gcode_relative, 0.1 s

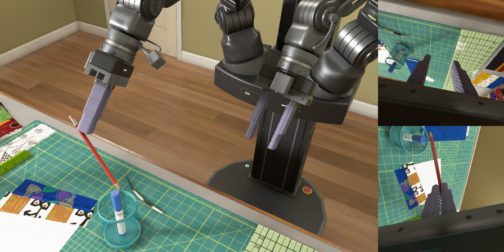R 770 -172 258, 63 -10 -77, 75 32 58, 5. L 565 112 208, 53 -9 -84, 8 99 -6, 42. Camera 1122 276 683, -67 -41 -62, -53 85 0

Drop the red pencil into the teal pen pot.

T1 G91 G1 X10.0 Y12.6 Z4.4 A-6.1 B0.5 C6.2 S0.0
